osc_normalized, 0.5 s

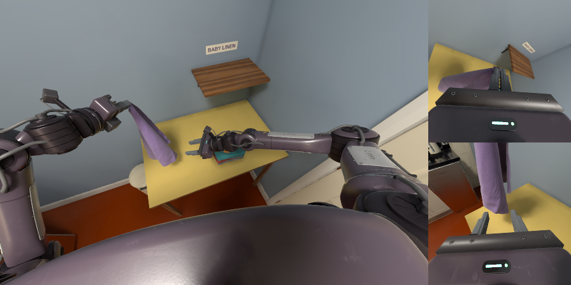R 491 35 264, 30 83 -47, 94 -34 -1, 48. L 537 210 515, 85 -34 -41, 0 -77 64, 2. Base. Camera 125 -12 841, 54 -10 -83, -18 -98 0

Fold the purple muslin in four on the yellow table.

[-0.048, -0.027, -0.038, 0.045, -0.016, 0.081, 0.12, -0.096, 0.049, 0.003, 0.003, 0.006, -0.429, 0.99, 0.000, 0.000, 0.000]
